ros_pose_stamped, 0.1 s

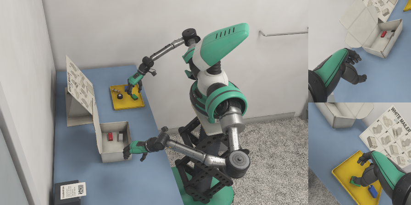R 373 -371 936, 1 0 -100, 94 35 1, 48, tips 15 15 124, 24 78 125, 6 78 125, -10 40 66, -22 39 59. L 480 235 1002, 14 -10 -99, -81 56 -17, 52, tips 15 -13 124, 21 -80 125, 4 -80 125, -13 -81 121, -28 -83 109. Base. Camera 659 1248 2150, -20 -76 -62, -97 23 3
right_pose: {position: {x: 0.3734, y: -0.3709, z: 0.9364}, orientation: {x: 0.570, y: 0.822, z: 0.003, w: 0.005}}
right_gripper: {position: 0.0480}
right_thumb: {thumb_x: 0.0151, thumb_y: 0.0152, thumb_z: 0.1242}
right_index: {index_x: 0.0238, index_y: 0.0781, index_z: 0.1252}
right_middle: {middle_x: 0.0064, middle_y: 0.0783, middle_z: 0.1251}
right_ring: {ring_x: -0.0100, ring_y: 0.0404, ring_z: 0.0659}
right_little: {little_x: -0.0216, little_y: 0.0387, little_z: 0.0591}
left_pose: {position: {x: 0.4801, y: 0.2352, z: 1.0024}, orientation: {x: -0.462, y: 0.883, z: -0.076, w: 0.038}}
left_gripper: {position: 0.0519}
left_thumb: {thumb_x: 0.0149, thumb_y: -0.0133, thumb_z: 0.1242}
left_index: {index_x: 0.0210, index_y: -0.0803, index_z: 0.1252}
left_middle: {middle_x: 0.0042, middle_y: -0.0802, middle_z: 0.1251}
left_ring: {ring_x: -0.0125, ring_y: -0.0807, ring_z: 0.1215}
left_little: {little_x: -0.0275, little_y: -0.0828, little_z: 0.1090}
base: {forward: 0.0000, left: 0.0000, turn_left: 0.000}

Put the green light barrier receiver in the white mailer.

right_pose: {position: {x: 0.3705, y: -0.4116, z: 0.9281}, orientation: {x: 0.552, y: 0.834, z: 0.003, w: 0.004}}
right_gripper: {position: 0.0481}
right_thumb: {thumb_x: 0.0152, thumb_y: 0.0157, thumb_z: 0.1241}
right_index: {index_x: 0.0238, index_y: 0.0779, index_z: 0.1253}
right_middle: {middle_x: 0.0065, middle_y: 0.0787, middle_z: 0.1249}
right_ring: {ring_x: -0.0100, ring_y: 0.0405, ring_z: 0.0660}
right_little: {little_x: -0.0213, little_y: 0.0393, little_z: 0.0587}
left_pose: {position: {x: 0.4802, y: 0.2351, z: 1.0014}, orientation: {x: -0.462, y: 0.883, z: -0.076, w: 0.037}}
left_gripper: {position: 0.0523}
left_thumb: {thumb_x: 0.0150, thumb_y: -0.0131, thumb_z: 0.1242}
left_index: {index_x: 0.0210, index_y: -0.0798, index_z: 0.1252}
left_ring: {ring_x: -0.0125, ring_y: -0.0809, ring_z: 0.1215}
left_little: {little_x: -0.0276, little_y: -0.0829, little_z: 0.1090}
